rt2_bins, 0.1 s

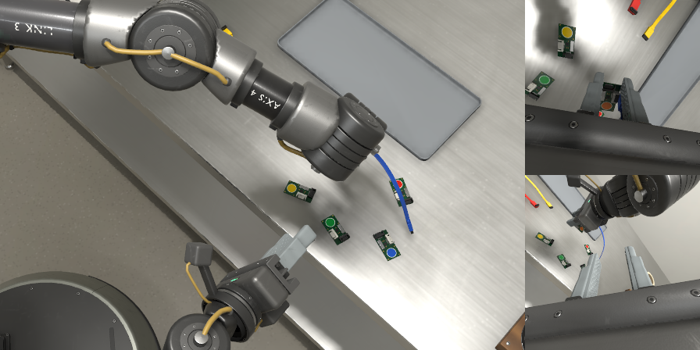R 550 -57 1071, 68 67 -30, 51 -15 85, 34. L 656 155 900, 4 35 -93, 52 79 32, 24. Camera 452 -386 1980, 7 43 -90, 99 -15 0

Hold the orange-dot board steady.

0 128 128 128 128 128 128 176 128 129 123 114 130 128 212
